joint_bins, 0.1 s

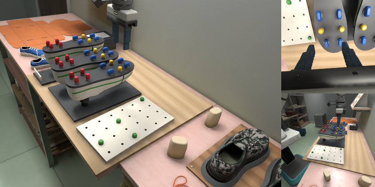R joints -27 41 61 0 78 11, 650 300 247, 0 0 -100, -29 96 0, 54. Torso joints 465. Camera 407 -384 558, 36 72 -59, 92 -39 9

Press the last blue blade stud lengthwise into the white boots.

127 121 135 129 128 129 208 128
